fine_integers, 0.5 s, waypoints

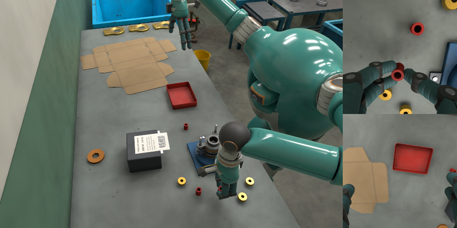R 400 -258 272, 0 0 -100, 0 100 0, 126, tips 0 -75 146, 12 74 147, -12 74 147. L 498 270 49, 0 1 -100, -18 -98 -1, 7, tips 0 12 144, 12 -13 146, -12 -10 146. Base. Camera 772 549 715, -27 -66 -70, -92 40 -1
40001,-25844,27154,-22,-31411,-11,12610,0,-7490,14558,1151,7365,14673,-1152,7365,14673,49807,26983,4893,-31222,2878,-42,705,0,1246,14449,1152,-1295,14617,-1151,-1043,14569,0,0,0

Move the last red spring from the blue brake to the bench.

40000,-25873,27169,-21,-31412,-7,12610,0,-7487,14559,1151,7360,14675,-1151,7361,14675,49839,27003,2380,-31224,2873,-90,639,0,1358,14456,1151,-1394,14618,-1151,-1144,14572,-7,-5,-1
